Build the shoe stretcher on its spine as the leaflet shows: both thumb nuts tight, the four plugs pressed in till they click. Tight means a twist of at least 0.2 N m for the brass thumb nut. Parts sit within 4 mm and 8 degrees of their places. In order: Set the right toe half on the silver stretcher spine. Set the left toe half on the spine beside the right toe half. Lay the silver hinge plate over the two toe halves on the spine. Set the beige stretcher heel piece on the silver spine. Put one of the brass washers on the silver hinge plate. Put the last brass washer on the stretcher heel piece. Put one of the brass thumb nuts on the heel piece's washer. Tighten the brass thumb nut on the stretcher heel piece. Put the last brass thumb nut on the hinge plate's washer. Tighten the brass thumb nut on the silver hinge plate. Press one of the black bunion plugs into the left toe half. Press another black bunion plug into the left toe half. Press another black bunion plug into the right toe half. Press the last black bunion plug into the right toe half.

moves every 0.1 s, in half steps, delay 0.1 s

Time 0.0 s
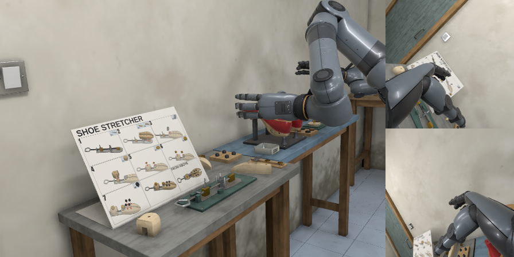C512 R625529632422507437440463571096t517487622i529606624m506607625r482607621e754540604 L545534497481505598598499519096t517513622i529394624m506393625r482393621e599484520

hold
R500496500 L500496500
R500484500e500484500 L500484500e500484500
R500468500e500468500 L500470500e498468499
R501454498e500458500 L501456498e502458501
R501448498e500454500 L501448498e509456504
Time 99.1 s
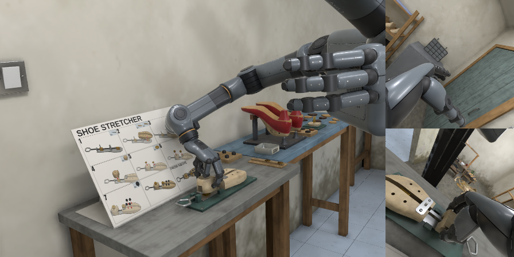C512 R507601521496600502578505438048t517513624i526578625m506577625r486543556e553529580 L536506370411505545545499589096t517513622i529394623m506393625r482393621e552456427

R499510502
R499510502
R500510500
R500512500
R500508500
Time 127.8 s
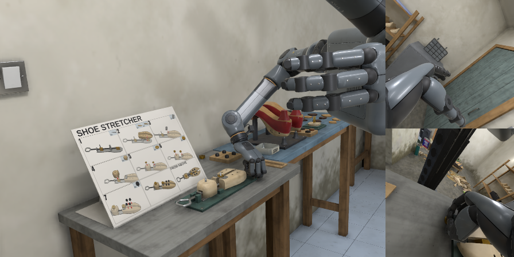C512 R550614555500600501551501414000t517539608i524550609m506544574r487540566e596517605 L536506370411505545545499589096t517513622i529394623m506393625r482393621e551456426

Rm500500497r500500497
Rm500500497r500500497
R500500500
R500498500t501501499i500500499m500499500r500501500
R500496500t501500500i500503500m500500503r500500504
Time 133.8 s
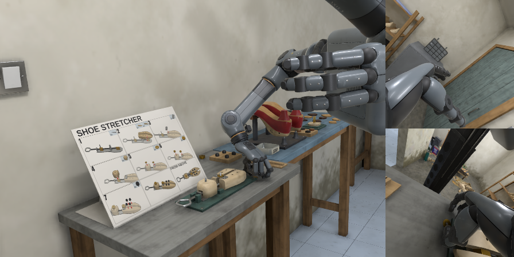C512 R551613554500600500562500421023t517519608i526574609m506544575r487540566e595518605 L536506370411505545545499589096t517513622i529394623m506393625r482393621e551456426

Rt500498499
hold
R502502501
R502506501
R501508498
hold
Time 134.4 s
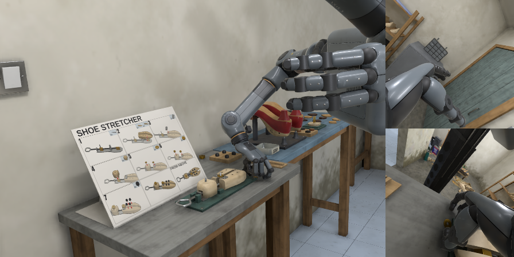C512 R552614554500600500562500421027t517516608i527576609m506544575r487540566e595518605 L536506370411505545545499589096t517513622i529394623m506393625r482393621e551456426

R500502500
hold
hold
hold
Ri500501500
hold
R500502500
hold
hold
hold
Ri500500501
hold
hold
Ri500501501
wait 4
R499500502498500499500
hold
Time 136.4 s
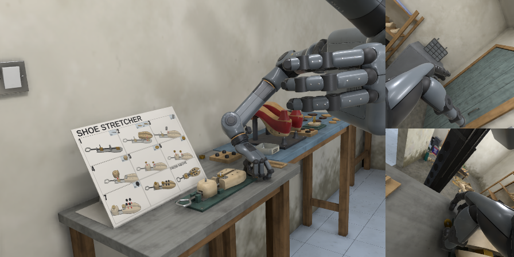C512 R552615554500600500562500421027t517516608i527576609m506544575r487540566e595519604 L536506370411505545545499589096t517513622i529394623m506393625r482393621e551456426

R500502500
hold
hold
Rt500505500i500495500
hold
Ri500495500
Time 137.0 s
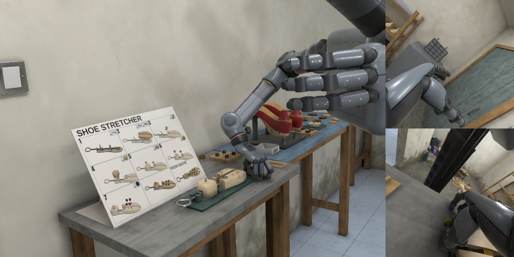C512 R552615554501600499562499421025t517518608i527575609m506544575r487540566e595519604 L536506370411505545545499589096t517513622i529394623m506393625r482393621e551456426

Rt500503500i500495500
Ri500495500
Rt500502500i500495500
Rt500502500i500495500
Rt500503500i500495500
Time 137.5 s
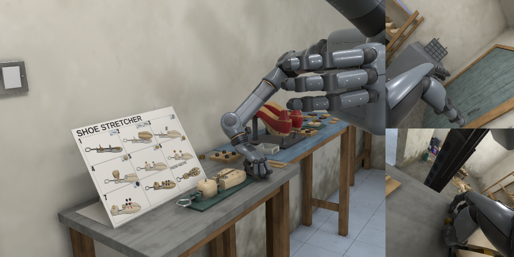C512 R551615554501600499562499421017t517522608i526567609m506544575r487540566e595519604 L536506370411505545545499589096t517513622i529394623m506393625r482393621e551456426

Rt500503500i500495500
Rt500504500i500495500
R500502500t500504500i500495500
Rt500504500i500495500
Rt500504500i500495500
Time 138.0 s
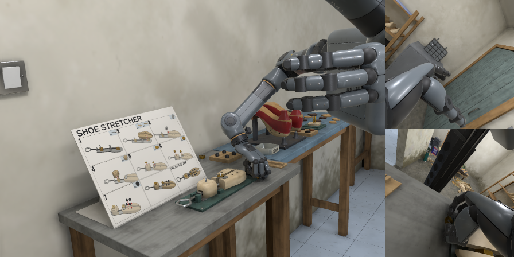C512 R551615554501600499562499421008t518527607i525560609m506544575r487540566e595519604 L536506370411505545545499589096t517513622i529394623m506393625r482393621e551456426

Rt500502500i500498500
R500502500t500501499i500498498m500500499
Rt500503498i500497497m500500497r500500497
hold
Rt500504499i499495498m500500497r500500497
Rt500503499m500500497r500500497
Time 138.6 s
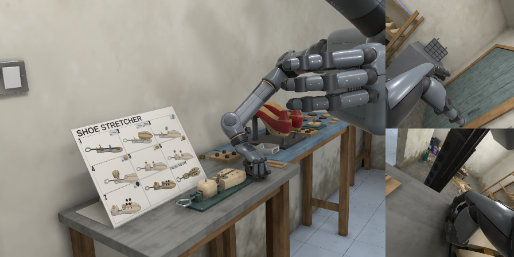C512 R551615554501600499562499421006t517529607i525559609m506544573r487540564e595519604 L536506370411505545545499589096t517513622i529394623m506393625r482393621e551456426

R502498501
R502492501m500500497r500500497
R503482503
R503472503500498500500m500500497r500501498
R504462502499492502500
